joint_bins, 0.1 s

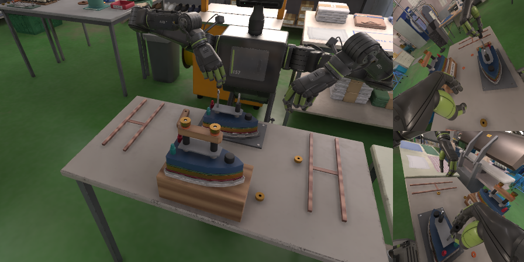R joints 130 50 -98 120 117 -57 37, 359 -62 219, -19 23 -95, 77 64 0, 12, tips 15 30 124, 24 57 125, 6 57 125, -10 43 56, -22 42 51. L joints 105 57 -71 93 118 -86 -20, 446 217 223, -4 -2 -100, -40 92 0, 29, tips 15 -25 124, 23 -68 125, 6 -69 126, -10 -40 66, -21 -39 59. Torso joints 235. Base. Camera 1165 142 667, -72 -26 -64, -34 94 0

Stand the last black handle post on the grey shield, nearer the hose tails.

127 128 127 130 125 129 129 0 128 128 128 128 128 128 128 128 128 128 128 128 128 128 128 128 128 128 128 128 128 128 76 128 128 128 128 128 128 128 128 128 128 128 128 128 128 128 128 128 128 128
